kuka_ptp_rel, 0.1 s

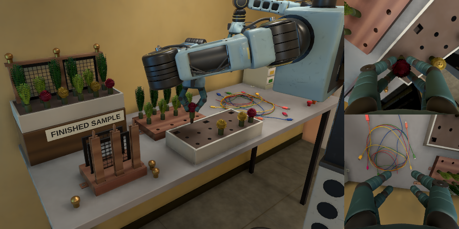R joints 100 60 -89 99 97 -99 -50, 482 -289 302, 0 0 -100, 0 100 0, 39, tips 19 -28 131, 19 27 131, -19 27 131, -19 -27 131. L joints 72 46 -82 119 -105 91 -75, 400 133 160, 1 0 -100, -84 -55 -1, 18, tips 19 16 131, 19 -17 131, -19 -20 131, -19 18 131. Torso joints 756. Base. Camera -190 871 552, 63 -66 -41, -73 -69 0

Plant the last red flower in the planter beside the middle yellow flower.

R: GRIP(39.3)
L: PTP_REL {A1 -0.60, A2 1.97, A3 -0.48, A4 4.55, A5 -0.58, A6 0.00, A7 -0.23}
L: GRIP(2.7)
